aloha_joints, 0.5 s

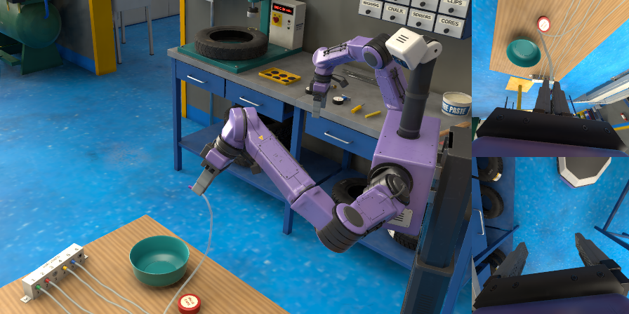R joints 160 -16 -39 115 49 -73 -29, 399 -407 1058, 0 0 -100, 0 100 0, 94. L joints 130 76 81 96 -58 -122 55, 515 482 1189, 44 24 -86, -2 97 26, 8. Torso joints 724. Base. Camera 39 1549 1951, 29 -82 -50, -93 -35 3
[2.274, 1.326, 1.417, 1.682, -1.005, -2.127, 0.962, 0.09, 2.796, -0.283, -0.684, 2.002, 0.849, -1.279, -0.499, 1.00, 0.724, 0.000, 0.000, 0.000]

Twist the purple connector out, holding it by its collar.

[2.277, 1.328, 1.418, 1.686, -1.003, -2.131, 0.965, 0.00, 2.799, -0.284, -0.685, 2.005, 0.848, -1.280, -0.500, 1.00, 0.724, -0.015, 0.000, -0.007]
